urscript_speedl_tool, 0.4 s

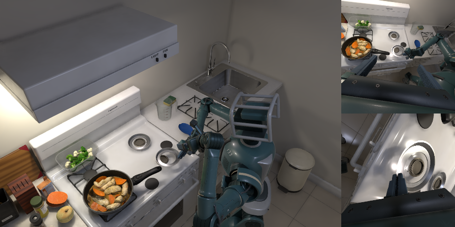R 40 1302 1124, -48 88 -2, -88 -48 -5, 3. L 78 878 845, -34 68 65, 89 0 46, 110. Base. Camera 2270, -1 65 76, 100 1 0

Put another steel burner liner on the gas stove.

speedl(in_tool([-0.042, 0.045, 0.077, 0.00, 0.00, 0.00]), a=5) # right
rq_move(255) # right
speedl(in_tool([0.000, 0.000, 0.000, 0.00, 0.00, 0.00]), a=5) # left
rq_move(0) # left
set_base([0.000, 0.000, 0.000])
